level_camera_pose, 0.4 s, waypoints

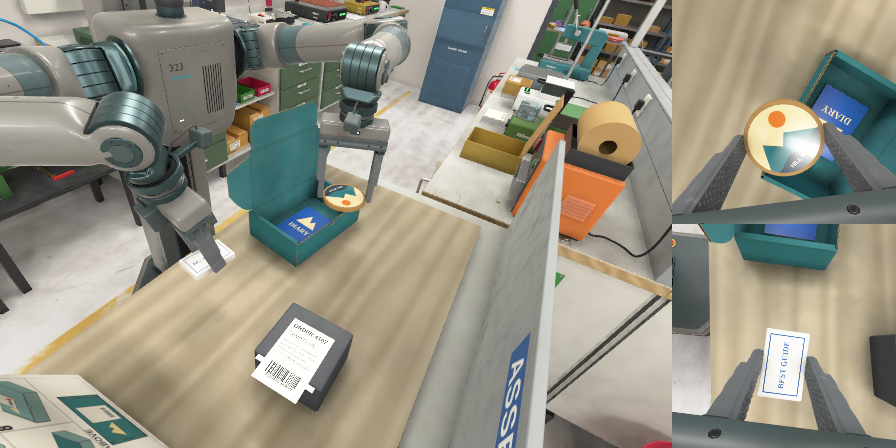R -172 453 426, 17 96 21, 77 0 -64, 51. L 71 426 616, 1 100 -1, -100 1 2, 93. Base. Camera 584, 8 64 76, 99 -12 0
R457613357517596521577500436051 L518607404501600499400501502093 B500500500

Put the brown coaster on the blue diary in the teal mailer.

R457613357517596521577500436046 L502614411500600500400500492088
